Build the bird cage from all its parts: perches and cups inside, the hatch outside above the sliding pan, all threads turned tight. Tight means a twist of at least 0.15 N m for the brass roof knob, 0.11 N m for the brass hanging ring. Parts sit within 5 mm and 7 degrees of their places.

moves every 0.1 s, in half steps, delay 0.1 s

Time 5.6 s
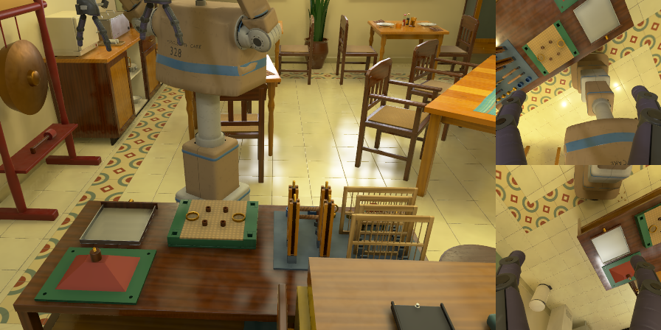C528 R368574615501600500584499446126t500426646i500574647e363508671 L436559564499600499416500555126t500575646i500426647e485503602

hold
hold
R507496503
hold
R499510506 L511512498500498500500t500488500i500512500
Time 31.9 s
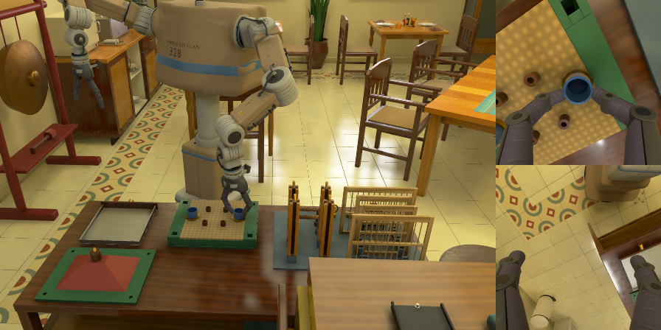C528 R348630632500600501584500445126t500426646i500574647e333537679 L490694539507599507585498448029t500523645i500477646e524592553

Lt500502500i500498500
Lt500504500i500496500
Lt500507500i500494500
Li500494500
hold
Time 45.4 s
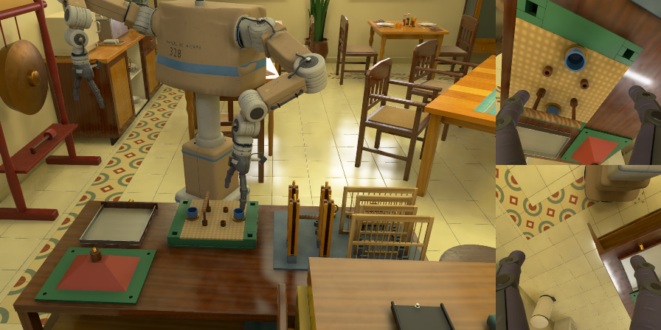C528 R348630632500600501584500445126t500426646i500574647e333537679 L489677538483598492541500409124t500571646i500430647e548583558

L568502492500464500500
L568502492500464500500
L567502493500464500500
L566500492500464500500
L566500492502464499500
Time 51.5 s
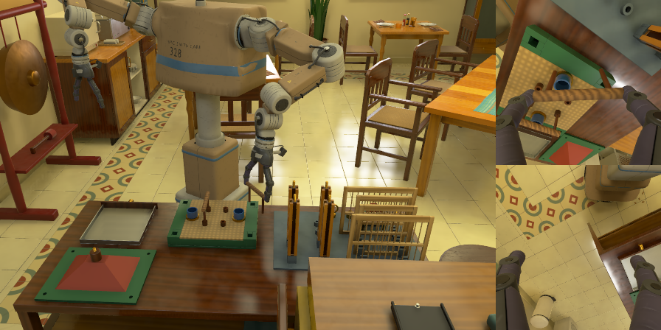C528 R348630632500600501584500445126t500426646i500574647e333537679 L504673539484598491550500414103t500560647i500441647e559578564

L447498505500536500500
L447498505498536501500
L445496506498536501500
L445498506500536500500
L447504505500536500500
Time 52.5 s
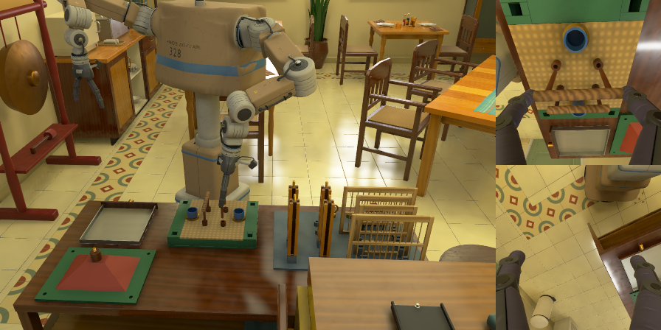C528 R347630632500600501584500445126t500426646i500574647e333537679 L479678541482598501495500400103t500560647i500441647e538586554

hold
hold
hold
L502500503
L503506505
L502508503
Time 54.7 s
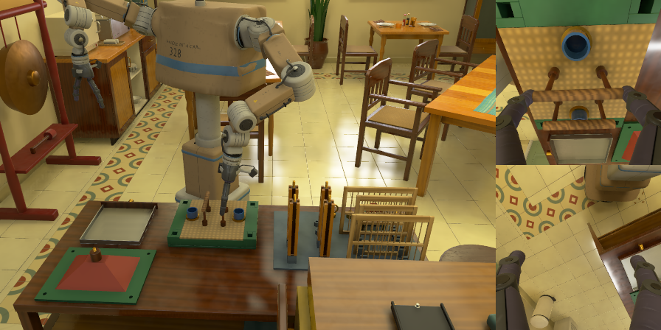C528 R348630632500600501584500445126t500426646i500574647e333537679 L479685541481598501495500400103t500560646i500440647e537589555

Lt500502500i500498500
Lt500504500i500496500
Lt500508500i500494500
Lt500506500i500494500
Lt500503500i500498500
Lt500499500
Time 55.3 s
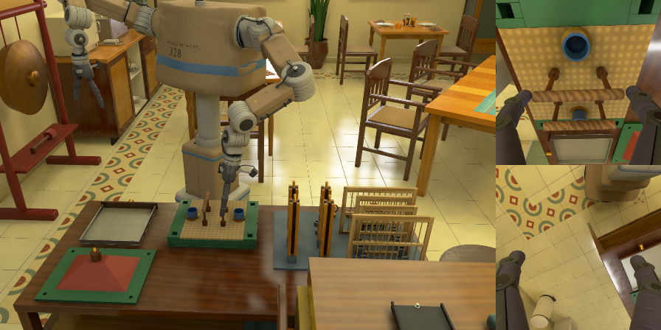C528 R348630632500600501584500445126t500426646i500574647e333537679 L479685541482598501496500400120t500568646i500432647e537589555

hold
hold
L501470502e501480494
L506442501500496500500t500494500i500505500
L521432499502486499500t500489500i500511500
L536436497503474498500t500490500
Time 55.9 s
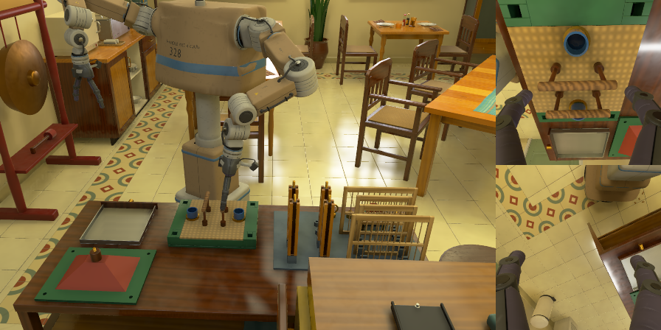C528 R348630632500600501584500445126t500426646i500574647e333537679 L480677541481598500498500400111t500564646i500436647e539585555

L545444493503466498500t500493499i500510499
L548454494503464498500t500495500i500510500
L548460494505464497500t500495500i500511500
L547462492505464497500t500494500i500512500
L548462494505464497500t500493500i500511500
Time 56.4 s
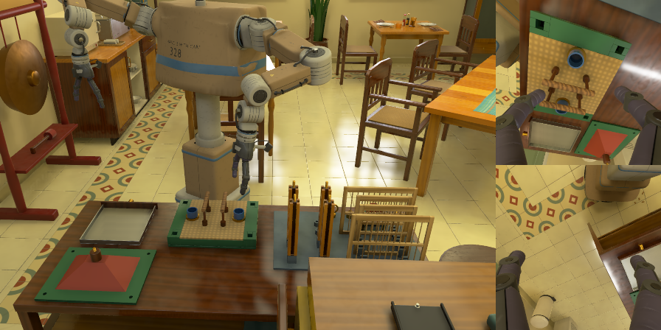C528 R348630632500600501584500445126t500426646i500574647e333537679 L492664538484599498530503405083t500552646i500452647e550578558

L548460494505464497500t500492500i500511500
L546460495503464498500t500492500i500512500
L548462494503464498500t500493500i500511500
L548462494505464497500t500492500i500505500
L548460494505464497500t500489500i500504500
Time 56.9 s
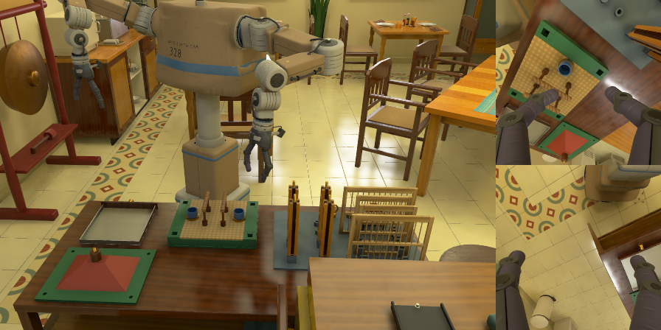C528 R348630632500600501584500445126t500426646i500574647e333537679 L506654536486599497560506420055t500540646i500469647e559573563

L547462492504464495500t500498500i500505499
L545466488504464495500t500488498i500521494
L540472482502464496500t500496499i500505499
L537478472502466496500t500485497i500515496
L533486463504464495500t500501501i500490503
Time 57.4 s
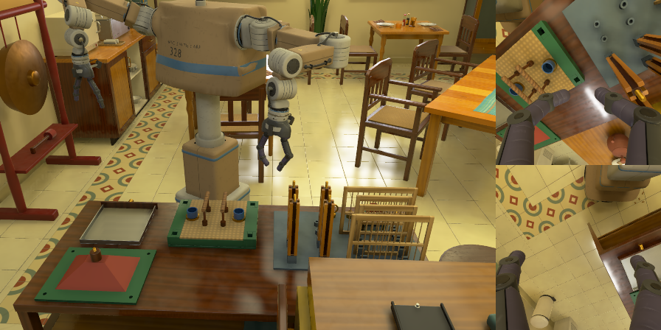C528 R348630632500600501584500445126t500426646i500574647e333537679 L518646531491599496584506445030t500528645i500482644e564570567

L528492454504464495500
L527496450503464493500
L526498451503464493500
L528504461503466493500e467484478
L532508473502468492500e472488482
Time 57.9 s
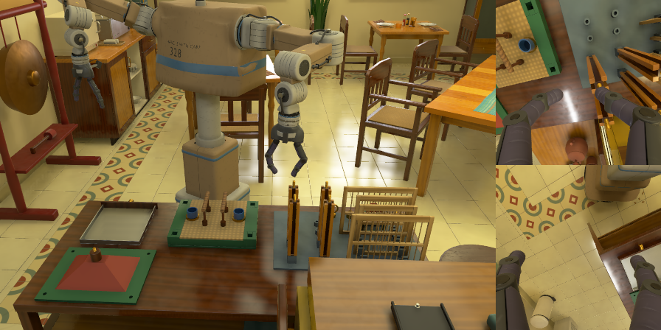C528 R348630632500600501584500445126t500426646i500574647e333537679 L526646518496600499597504477039t500529646i500473647e558566563

L531510485501474494500e482490490
L524510497500482496500
L512502504
L503498505
L498496504500500500500
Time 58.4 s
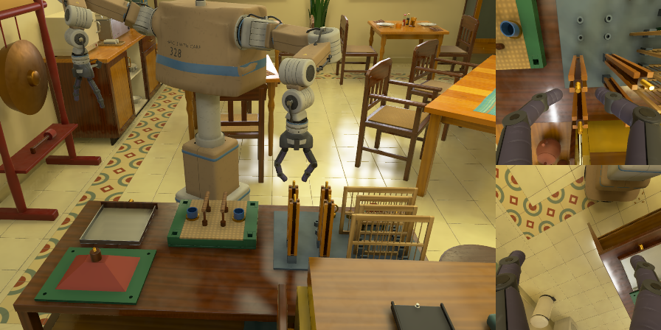C528 R348630632500600501584500445126t500426646i500574647e333537679 L532648515500600500600500494039t500529646i500473647e555564561

hold
hold
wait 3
L499496506
hold
hold
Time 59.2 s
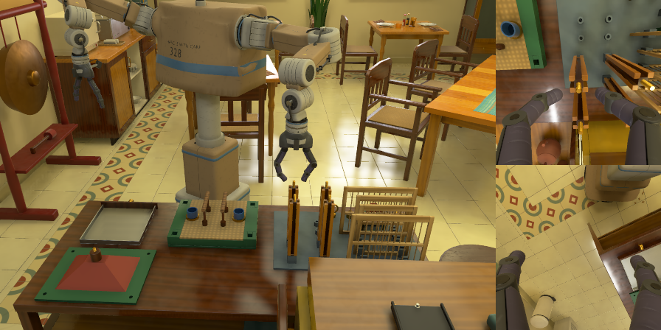C528 R348630632500600501584500445126t500426646i500574647e333537679 L532648515500600500600500494039t500529646i500473647e555564561

hold
L499524503
L501552502e489510490
L502574503
L502586503
L500576504
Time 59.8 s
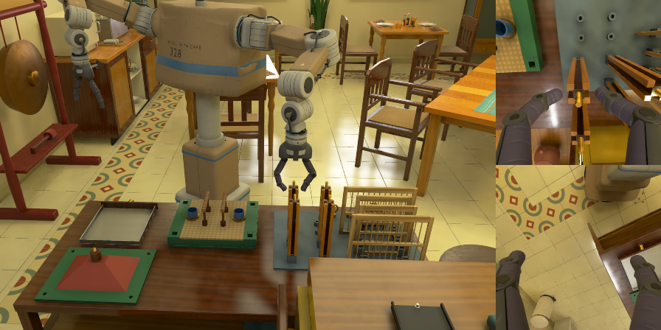C528 R348630632500600501584500445126t500426646i500574647e333537679 L532659515500600500600500494039t500529646i500473647e553567559

L500560504
L499538503
L498520504
L499506503
hold
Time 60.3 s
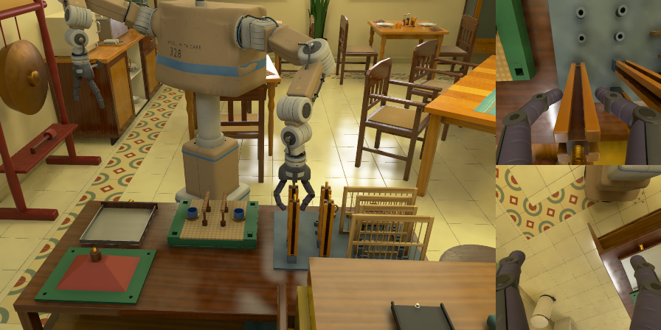C528 R348630632500600501584500445126t500426646i500574647e333537679 L532674515500600500600500494039t500529646i500473647e550573557

hold
Lt500495500i500506500
hold
Lt500495500i500506500
Lt500495500i500506500
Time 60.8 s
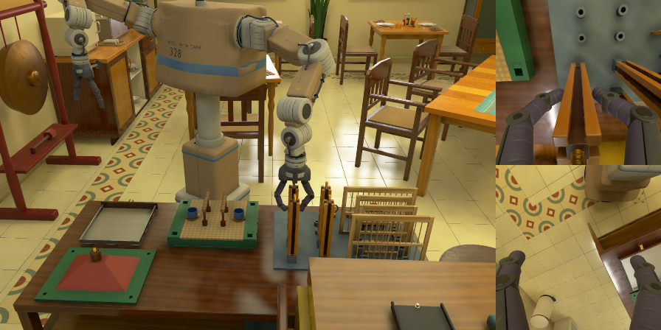C528 R348630632500600501584500445126t500426646i500574647e333537679 L532674515500600500600500494030t500524646i500477647e550574557

Lt500495500i500506500
Lt500495500i500506500
Lt500499500i500502499
Lt500497499i500507497
Lt500494497i500512495
Lt500492497i500513495
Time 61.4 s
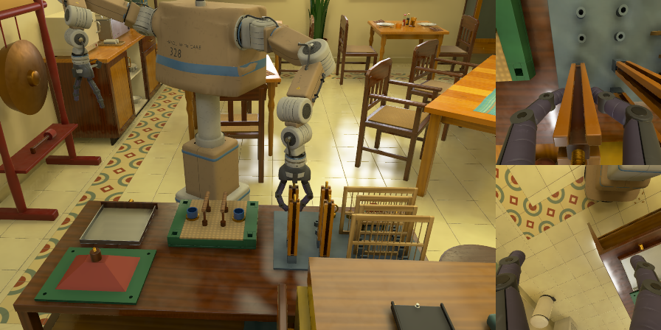C528 R348630632500600501584500445126t500426646i500574647e333537679 L532674515500600500600500494022t500520646i500481647e550574557

Lt500494498i500510497
Lt500496499i500507498
hold
Li500508498
hold
L499492503
L500470504
L497442507
L485418514
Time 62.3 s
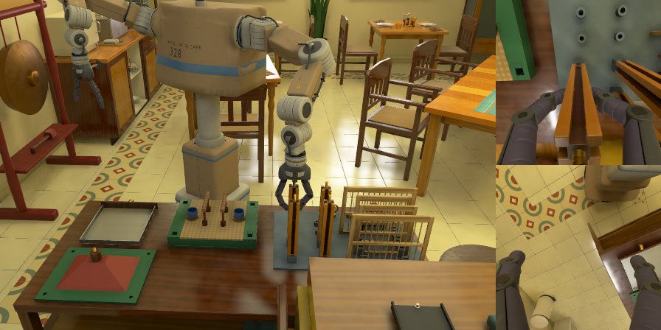C528 R348630632500600501584500445126t500426646i500574647e333537679 L532672515500600500600500494020t500520646i500483647e551573558

L467410523t500495498i500508497
L443424538t500493498i500510497
L423440551i500511496e490474495
L415452556t500491497i500513495e475468487
L411456558t500490496i500514494e465464482
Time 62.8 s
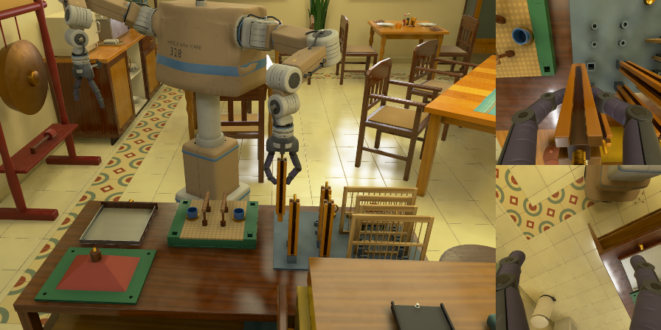C528 R348630632500600501584500445126t500426646i500574647e333537679 L521653522500600499600500494020t500519646i500483647e554565560

L409462562i500516494e456466478
L407472563t500490496e445466476
L405484562
L405490562e426478473
L405494562e416476475
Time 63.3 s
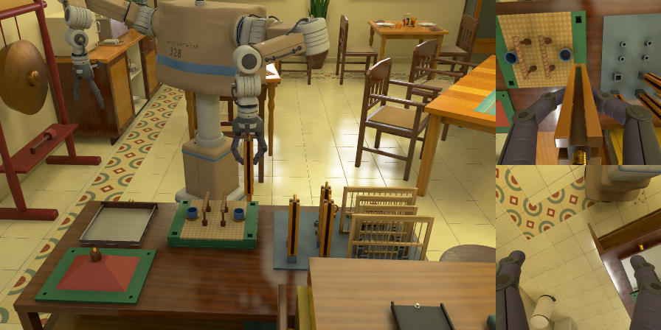C528 R348630632500600501584500445126t500426646i500574647e333537679 L497645537500600499600500494018t500519645i500484646e543557555

L406498561e411482478
L406498561e407492483
L405498562e403494488
L405498560
L409500557501498502500
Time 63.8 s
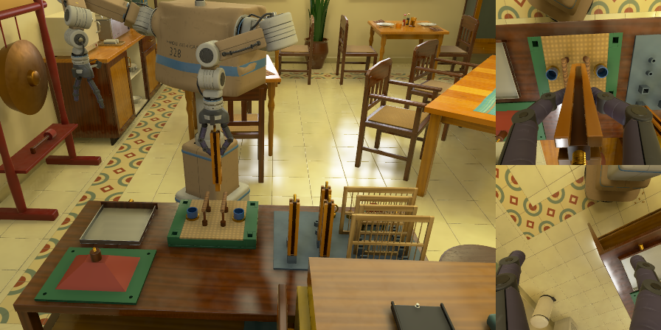C528 R348630632500600501584500445126t500426646i500574647e333537679 L471645553500600499600500494018t500519645i500484646e519552550

L410518552
L418540542501500502500
L431560529
L445572518e435548513
L468566509
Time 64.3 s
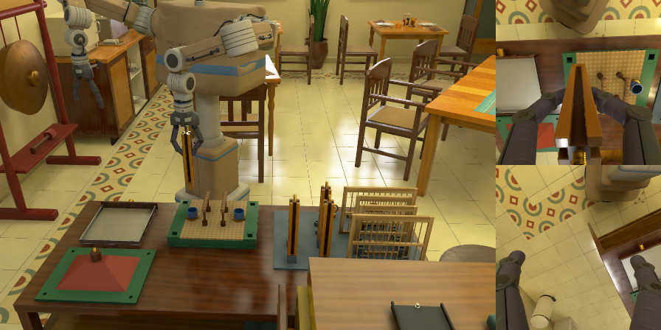C528 R347630632500600501584500445126t500426646i500574647e333537679 L447653565501600500600499494018t500519645i500484646e493559552

L488550503
L500528500e496532498
hold
Lt500492497i500513495
Lt500495498i500508497
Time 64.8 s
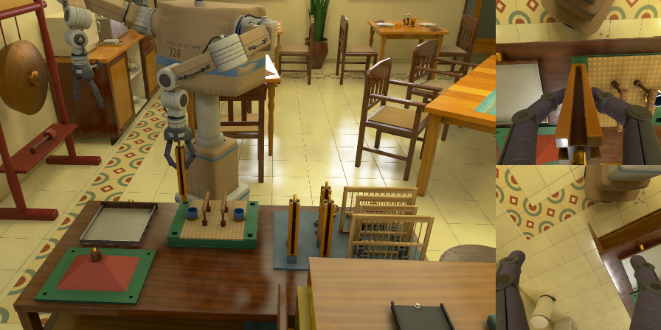C528 R347630632500600501584500445126t500426646i500574647e333537679 L442665566500600500600500494018t500519645i500484647e487568553

Lt500496499i500506498
hold
L504498500
L506498498
hold
hold
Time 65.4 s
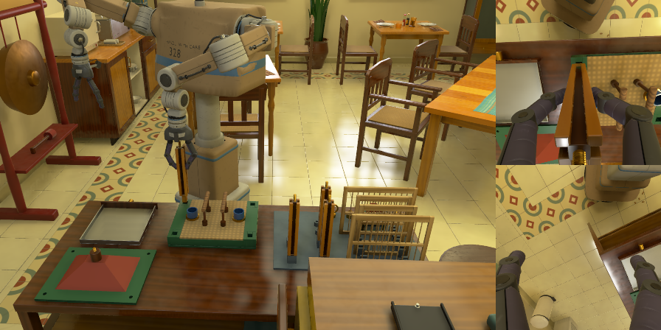C528 R347630632500600501584500445126t500426646i500574647e333537679 L442665565500600500600500494020t500519646i500483647e487567553

hold
L504502502
L505506504
L505508504
L504508502
L506508501
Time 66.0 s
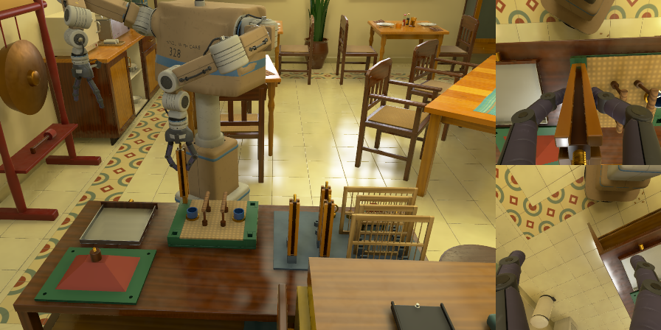C528 R347630632500600501584500445126t500426646i500574647e333537679 L443666566500600500600500494020t500519646i500483647e487568553

L506510501
L506516501t500494498i500508497
L506518501t500493498i500510497
L506520501t500492497i500511496
L506524501t500491497i500513496
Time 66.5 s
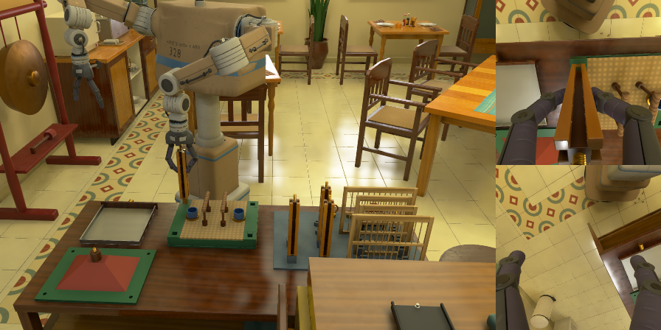C528 R347630633500600500584500445126t500426646i500574647e333537679 L443668566499600500600501494019t500519646i500483646e487570553

L506526501i500515495
L506528501t500490497i500516494
L506528501
L508526502i500515494
L508528502
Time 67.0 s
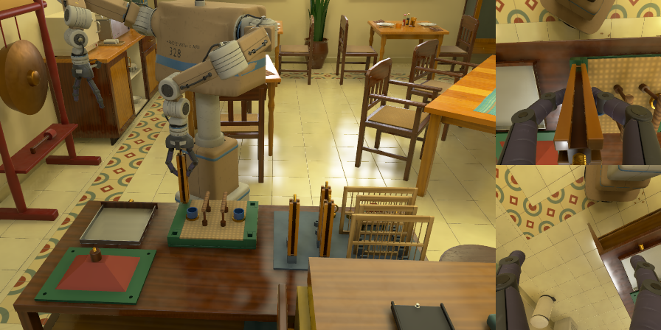C528 R347630632500600501584500445126t500426646i500574647e333537679 L442672566500600500600500494018t500518645i500484646e486573553

L508528502
L508526502
hold
L508518502
L507514503
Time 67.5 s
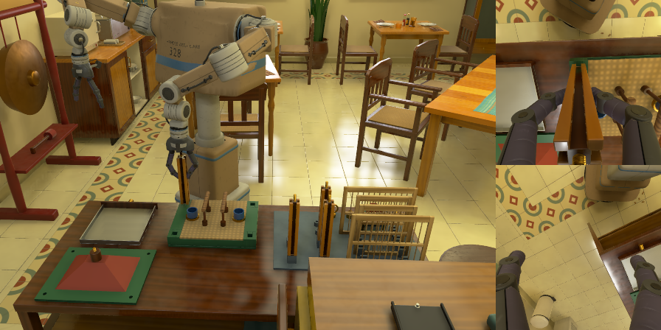C528 R347630633500600500584500445126t500426646i500574647e333537679 L443674566499600500600501494017t500518645i500484646e486574553

L506504501
L504496502
L504496502
L504496502
Lt500494497i500510496
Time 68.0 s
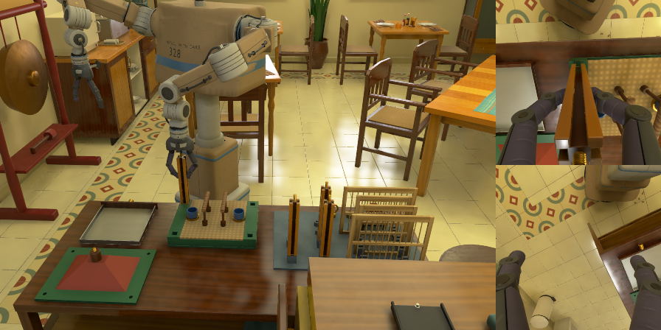C528 R347630632500600501584500445126t500426646i500574647e333537679 L443674566500600500600500494018t500518646i500484646e486574554

Lt500497499i500506498
hold
L503496501t500499499i500502499
L503494501t500505500i500495500
Lt500508500i500490500
L503494501t500508500i500490500
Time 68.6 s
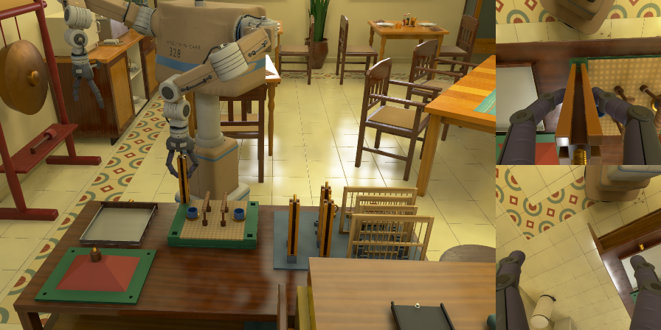C528 R347630632500600501584500445126t500426646i500574647e333537679 L443673566500600500600500494025t500522646i500481646e486574553

hold
Lt500502500
Li500499500
hold
L503492501
L503470501
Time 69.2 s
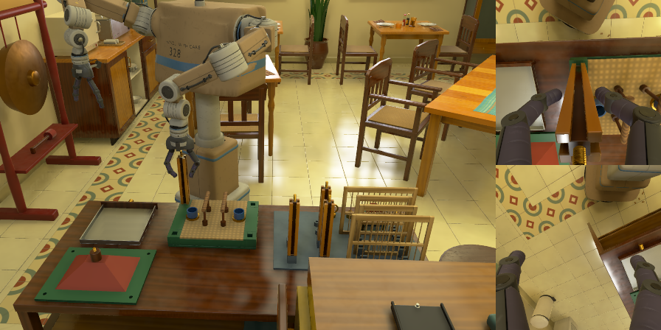C528 R347630632500600501584500445126t500426646i500574647e333537679 L443673566500600500600500494040t500529646i500472647e486574553

L504442502e502458496
L502416503e508442495
L503400501e514434496
L511396495e521428499
L522404486e530420502
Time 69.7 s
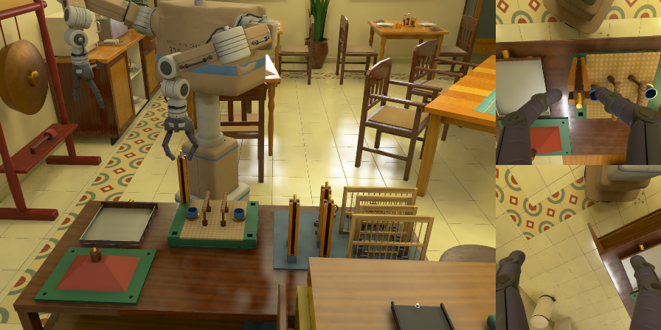C528 R347630632500600501584500445126t500426646i500574647e332537679 L443653565499600500600501494040t500529646i500472647e489562552

L549440465e552444496
L574478442e574480486
L587498431e580502485
L588502430e581504489
L587502431e573502496
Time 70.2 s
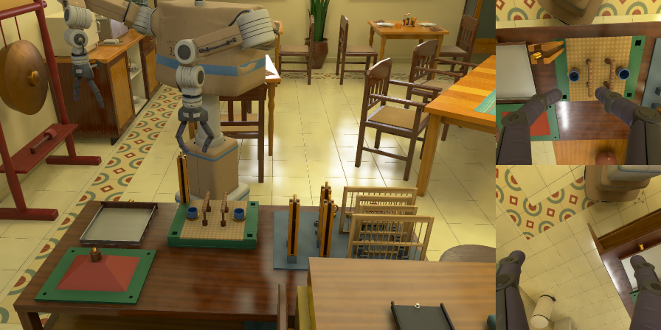C528 R347630632500600501584500445126t500426646i500574647e333537679 L459644552499600500600501494040t500529646i500472647e506551550

L585500432
L583498433
L585498432
L585500432
L583500433
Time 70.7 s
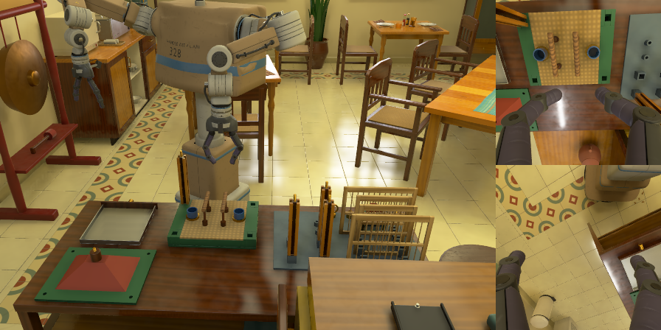C528 R348630632500600501584500445126t500426646i500574647e333537679 L482644533499600501600501494040t500529646i500472647e527552551

L583500433
L583500433
L583500433499502498500
L585500432
L583498433
